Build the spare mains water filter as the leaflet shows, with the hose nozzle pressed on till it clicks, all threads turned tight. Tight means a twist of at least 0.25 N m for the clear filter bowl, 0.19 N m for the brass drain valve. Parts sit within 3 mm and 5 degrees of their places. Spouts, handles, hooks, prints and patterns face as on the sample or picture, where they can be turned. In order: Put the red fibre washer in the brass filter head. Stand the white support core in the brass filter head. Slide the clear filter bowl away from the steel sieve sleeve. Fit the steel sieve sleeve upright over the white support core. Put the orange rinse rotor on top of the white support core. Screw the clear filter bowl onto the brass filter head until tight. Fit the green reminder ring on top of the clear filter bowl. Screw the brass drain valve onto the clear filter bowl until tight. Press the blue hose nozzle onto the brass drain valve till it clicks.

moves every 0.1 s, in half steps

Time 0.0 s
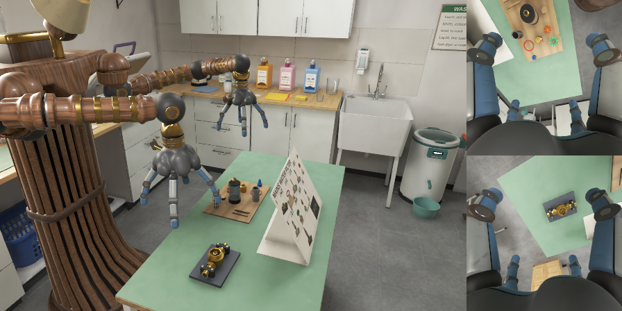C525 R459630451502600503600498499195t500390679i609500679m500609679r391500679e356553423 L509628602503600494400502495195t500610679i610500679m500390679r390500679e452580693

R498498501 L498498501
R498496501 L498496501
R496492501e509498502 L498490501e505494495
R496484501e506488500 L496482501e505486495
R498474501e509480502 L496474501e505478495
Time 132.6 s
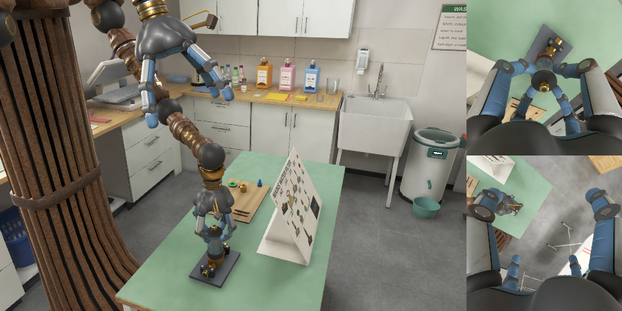C525 R473547419530594485450503414195t500390679i609500679m500609679r391500679e358476384 L483671464500600500443500418052t500536678i536500679m500464679r463500679e434595558

L499498504500506500500i495500500m500505500r504500500
L499498502500530500500t500501500i500499500m500499500r504500500
L499498502500558500500t500500501i499500500m501501500r500499500
L499498502500580500500t500494498i492500496m501509496r507500497
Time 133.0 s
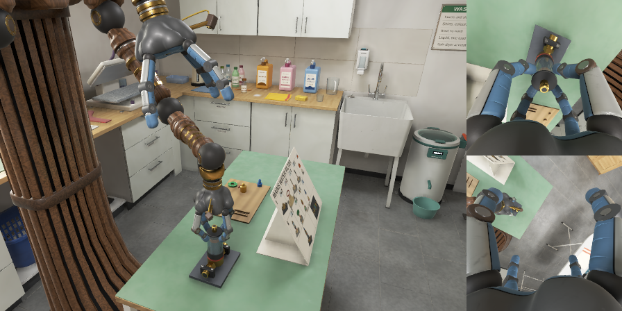C525 R473547419530594485450503414195t500390679i609500679m500609679r391500679e358476384 L483671464500600500426500433052t500536679i535499679m499465679r465500679e435595558

L499498504500592500500t500489496i484501493m501518493r515500494e526482504
L499498504500598500500t500486493i478500490m501523489r521500490
L499498504498600501500r519499491
L499496502499600502500i480500491m501520491
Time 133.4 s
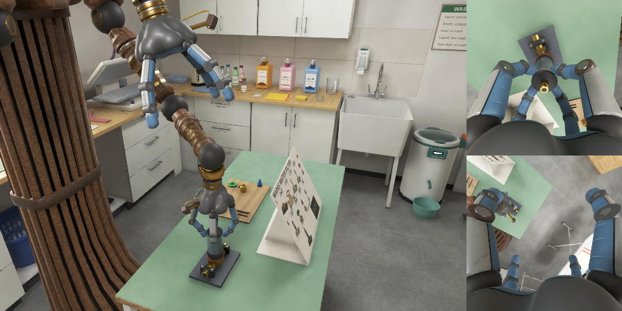C525 R473547419530594485450503414195t500390679i609500679m500609679r391500679e358476384 L483671464500600499400500509047t500534678i533500678m499467678r467501678e439593560

L499496502501600502500e528474497
L499496502500600500500
L499496504500600500500
L499496504500600500500
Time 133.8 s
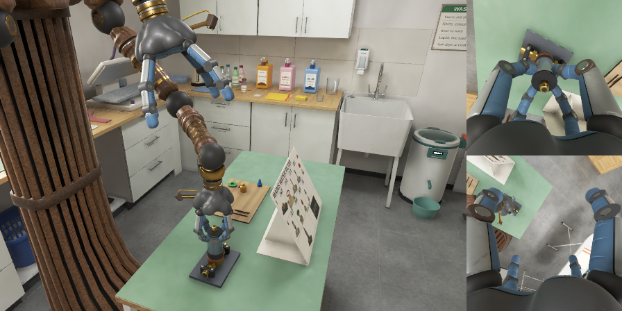C525 R473547419530594485450503414195t500390679i609500679m500609679r391500679e357476384 L483671464500600500434500576047t500534678i533500678m500467679r467500678e444589562

L499496504500600500500e526474495
L499496504501598502500
L499496504501598502500
L499496504500600500500
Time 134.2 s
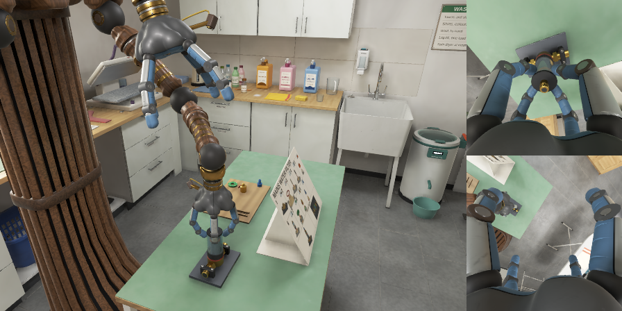C525 R473547419530594485450503414195t500390679i609500679m500609679r391500679e357476384 L482671464499600500494500600047t500534678i533500678m499467679r467500678e449585563

L499496504500600500500e523472492
L499496504500600500500
L499496504500600500500
L499496504500600500500
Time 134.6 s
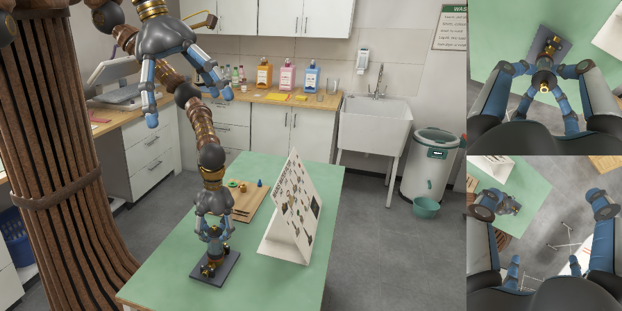C525 R473547419530594485450503414195t500390679i609500679m500609679r391500679e357476384 L482671464500600500572500569047t500534678i533500678m499467679r467500678e453581563

L501496504500600500500e519472487
L501496504500598500500m500521490
L499496504500598500500
L499496504500600500500
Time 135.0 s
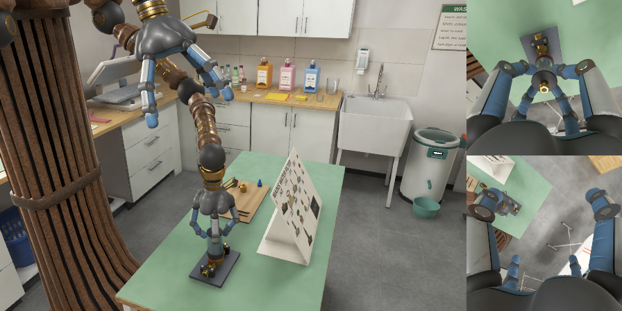C525 R473547419530594485450503414195t500390679i609500679m500609679r391500679e357476384 L482671464499600500600501501047t500534678i533500678m499467679r466500678e456577563

L501496504499600498500e517472487
L501496502499600498500
L501494502500600500500e517468485
L499494502500598500500e528444480
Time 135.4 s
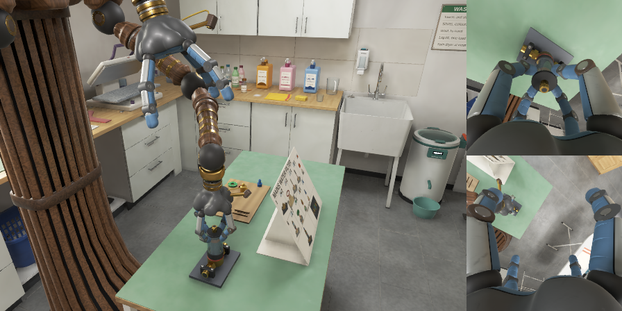C525 R473547419530594485450503414195t500390679i609500679m500609679r391500679e358476384 L482671464500600501573501432047t500534678i533500678m499467679r466501678e460571562

L501496502500588500500e525444479
L501494502500574500500
L501494502498546501500
L501494502498518501500
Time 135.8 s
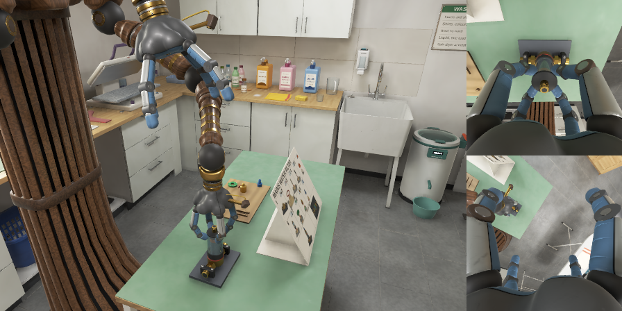C525 R473547419530594485450503414195t500390679i609500679m500609679r391500679e357476384 L482671464500600500535500406047t500534678i533499678m498467679r466501678e464564561

hold
hold
L501494502499498498500t500489496i484501493m501518492r516499493
Lt500496498i493500497m501508497r507499497
Lt500501500i501500500m500499500r499500500
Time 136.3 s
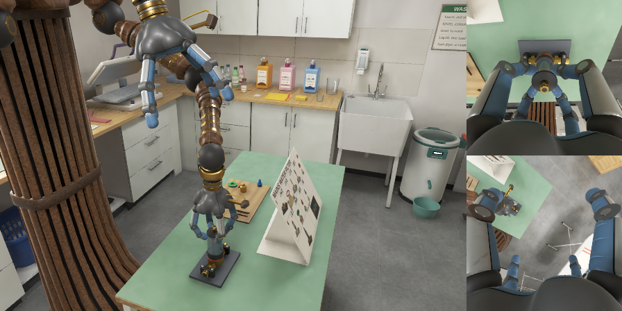C525 R473547419530594485450503414195t500390679i609500679m500609679r391500679e357476384 L482671464500600501535500406048t500534678i533500678m499467679r466501678e464563561

L501494502500496500500i501500500
Lt500501500i502500500m500499500r499500500
L499496502500494500500t500502500i502500500m500498500r499500500
L497496503498470499500t500505500i505500500m500496500r497500500
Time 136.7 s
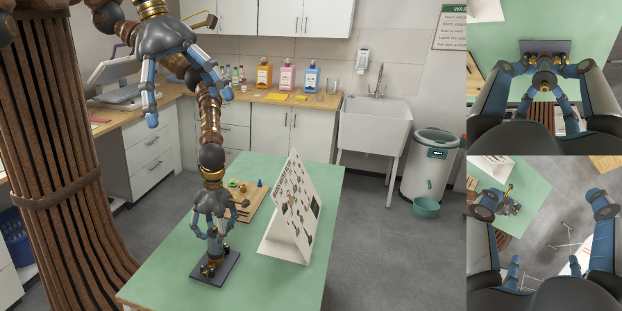C525 R473547419530594485450503414195t500390679i609500679m500609679r391500679e357476384 L483671464500600501537501407052t500536678i535499678m498464679r463500679e464563561

L497496503498444499500t500505500i506500500m501493499r495500500e494506493
L497498503500422500500m501495499
L499498502500408500500t500502500m501497500
L497500503500404500500m501499500r499500500e488516493
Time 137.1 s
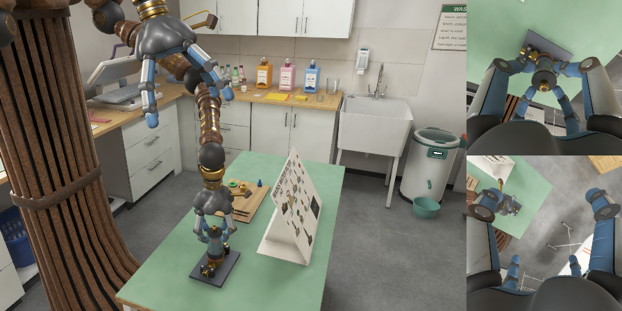C525 R473547419530594485450503414195t500390679i609500679m500609679r391500679e358476384 L483671464500600500581500441063t500541678i541499678m499458678r458500679e463566562

L497498503500404500500
L499498502500402500500
L497500505500402500500
L497500505500404500500e488514493
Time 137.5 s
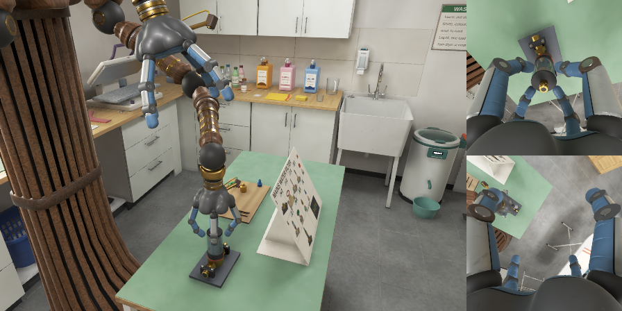C525 R473547419530594485450503414195t500390679i609500679m500609679r391500679e357476384 L483671464500600500600500502064t500542678i541499678m500458679r458500679e461570562

L499498502500404500500
L499498502500402500500
L497498503500402500500
L497498503502404499500e485514490
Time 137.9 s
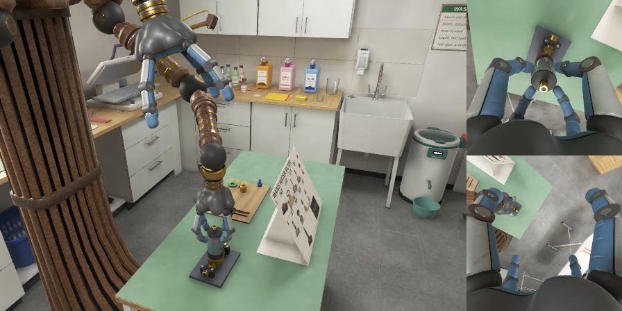C525 R473547419530594485450503414195t500390679i609500679m500609679r391500679e357476384 L483671464499600500572501569064t500542678i541499678m500458679r458500679e458574563

L499498502501404498500i501501500
L499498504499402498500
L497498505500402500500e486514495
L499498504500404500500
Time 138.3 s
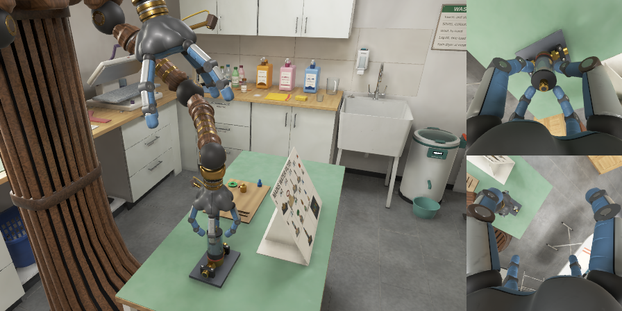C525 R473547419530594485450503414195t500390679i609500679m500609679r391500679e357476384 L482671464499600500498500600064t500542678i542500678m500458679r458500679e455578563

L499498502500404500500
L497498503500402500500
L497500503499400498500e483512490
L499498502499400498500
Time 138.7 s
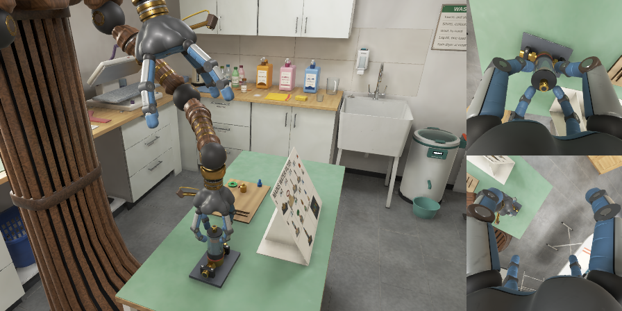C525 R473547419530594485450503414195t500390679i609500679m500609679r391500679e357476384 L483671464499600500430500571064t500542678i542500678m500458679r458500679e451583563

L499498502499398498500
L497498503500398500500
L497498505500398500500e483514490
L499498504499398498500
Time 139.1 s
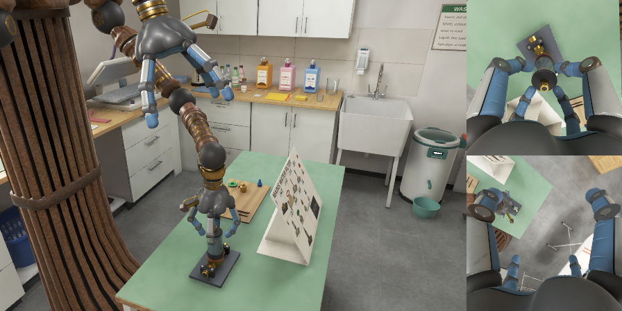C525 R473547419530594485450503414195t500390679i609500679m500609679r391500679e358476384 L483671464499600500401499512064t500542678i542500678m500458679r458500679e447587562

L499500502499398498500
L496498501499404498500e481508484
L497498503500416500500
L499498502500436500500
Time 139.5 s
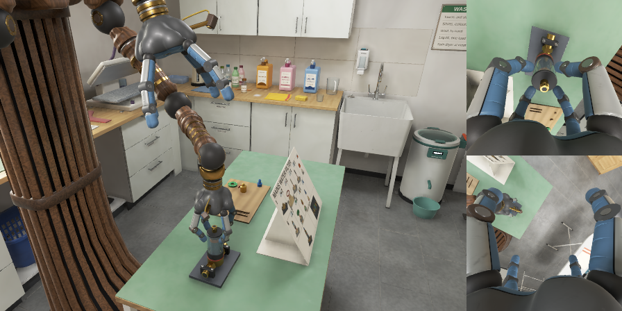C525 R473547419530594485450503414195t500390679i609500679m500609679r391500679e358476384 L483671464500600500424500435064t500542678i542500678m500458679r458500679e442590561

L499498504499468498500
L499498504499492498500
hold
L499498502
Lt500497500i497500500m500503500r504500500
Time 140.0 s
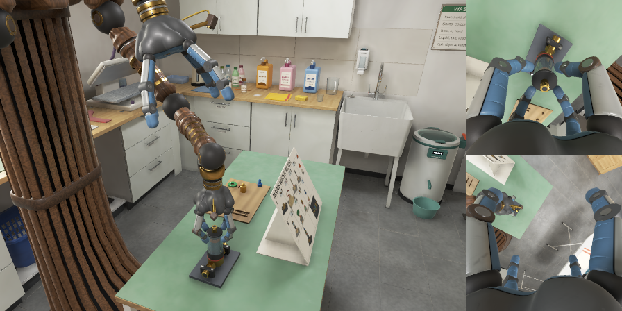C525 R473547419530594485450503414195t500390679i609500679m500609679r391500679e358476384 L483671464500600500434500425064t500542678i542500679m500458679r458500679e441591561

Lt500496500i496500500m500504500r505500500
L499498502500502500500m500504500
Lt500496500i496500500m500504500r505500500
Lt500496500i496500500m500504500r505500500
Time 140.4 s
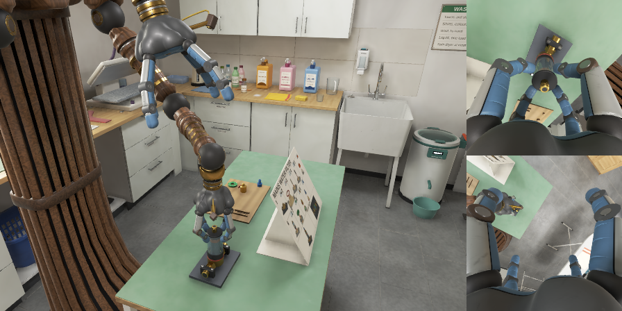C525 R473547419530594485450503414195t500390679i609500679m500609679r391500679e358476384 L483671464500600500433500426055t500537678i538500679m500462679r463500679e441591561

L497498505500502500500t500496500i496500500m500504500r505500500
L497498505500510500500t500501500i496500500m500504500r500499500
L499498504500532500500i496500500m500504500
L499498502500558500500t500496498i495500498m500505498r506499497e518482497
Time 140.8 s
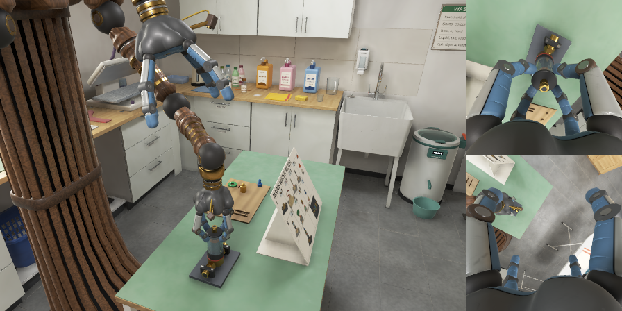C525 R473547419530594485450503414195t500390679i609500679m500609679r391500679e358476384 L483671464501600500425500434051t500537679i535500679m499465679r464500679e442591561

L499498502498580501500t500490496i488500494m501512494r515500494
L499498504498594501500t500485494i481500490m501519490r522500490
L499496502500598500500i480500491m501519491r521500491
L499496502500598500500e527472493
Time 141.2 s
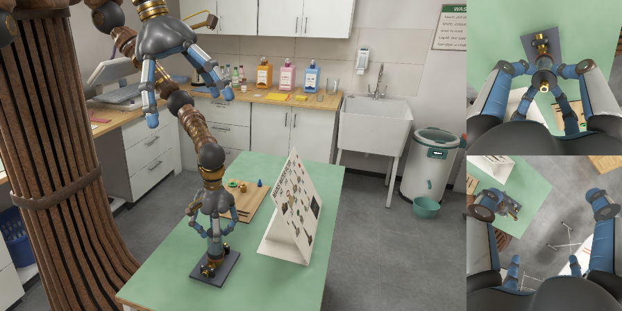C525 R473547419530594485450503414195t500390679i609500679m500609679r391500679e358476384 L483671464500600499401500485047t500534678i534500678m499467678r467500678e446588562

L499496502500598500500
L499496502500598500500
L499496504501598502500
L499496504501600502500e523472492
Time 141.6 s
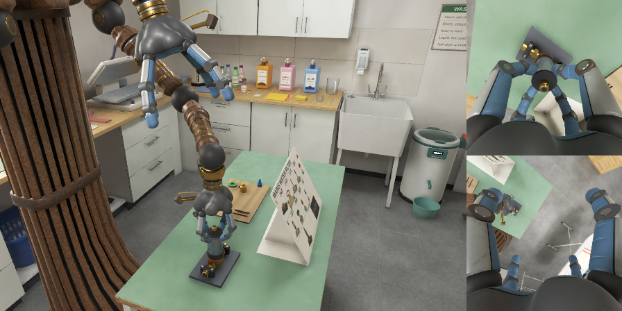C525 R473547419530594485450503414195t500390679i609500679m500609679r391500679e357476384 L483671464500600500423500564047t500534678i534499678m499467678r467500678e450584563

L499496504500598500500
L499496504500598500500
L499496504500598500500e518472489
L499496504500598500500
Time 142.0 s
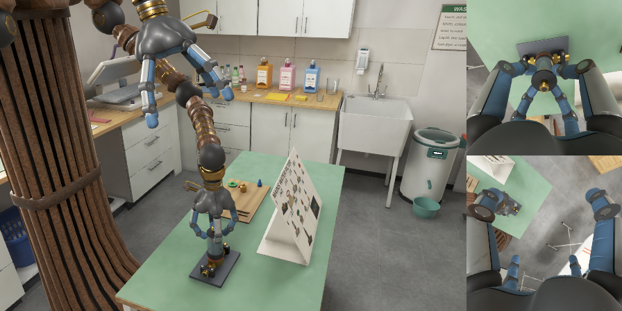C525 R473547419530594485450503414195t500390679i609500679m500609679r391500679e357476384 L482671464500600500478500598047t500534678i534499678m500467678r467500678e455579563

L499496504500598500500
L499496504501598502500
L499496504501598502500e515474486
L499496504500598500500
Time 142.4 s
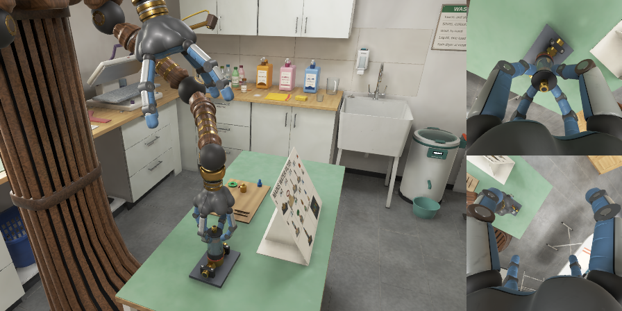C525 R473547419530594485450503414195t500390679i609500679m500609679r391500679e357476384 L482671464499600501550500586047t500534678i534499678m499467678r467500678e458574563

L499496504500598500500
L499496504500594500500
L499496504500582500500e509478487
L501496504500564500500
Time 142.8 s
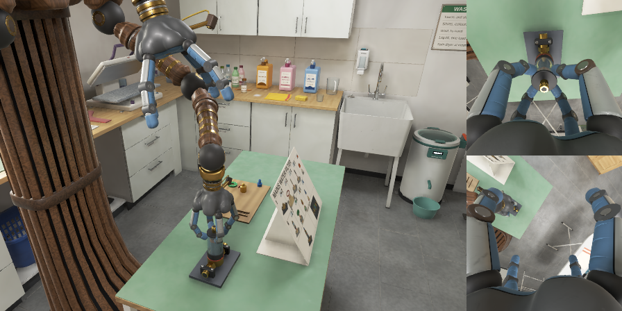C525 R473547419530594485450503414195t500390679i609500679m500609679r391500679e357476384 L482671464500600501595500532047t500534678i534499678m499467678r467500678e461571562

L501496504500542500500
L501496504500526500500
L501496504500520500500t500487494r521499490
L501496504500518500500
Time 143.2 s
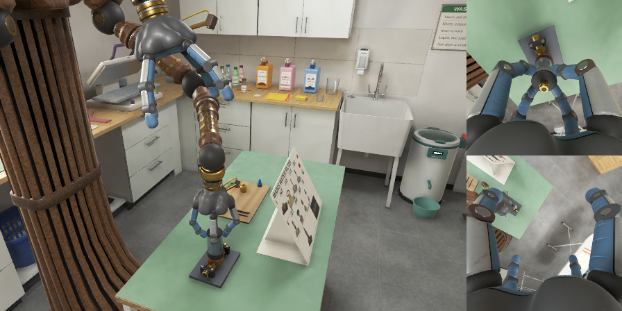C525 R473547419530594485450503414195t500390679i609500679m500609679r391500679e357476384 L482671464500600501600500502047t500533678i533499678m499467678r467500678e461569562

L501496504500518500500
L499496504500518500500
L499494504499520498500
L501496504499520498500
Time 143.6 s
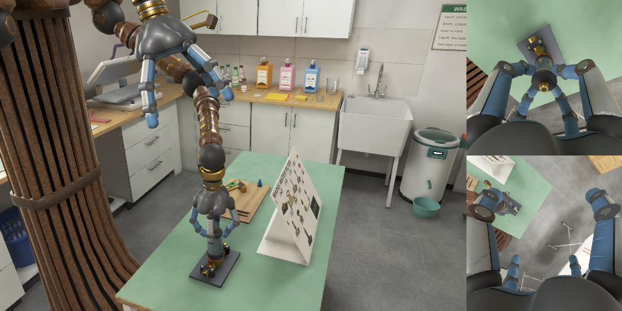C525 R473547419530594485450503414195t500390679i609500679m500609679r391500679e358476384 L482671464500600500599500486047t500533678i533498678m498467678r467500678e462569562

L501496504500520500500
L499494504500520500500i481503491m503518492
L499496502500520500500m504519491r522498490
L501496502500520500500
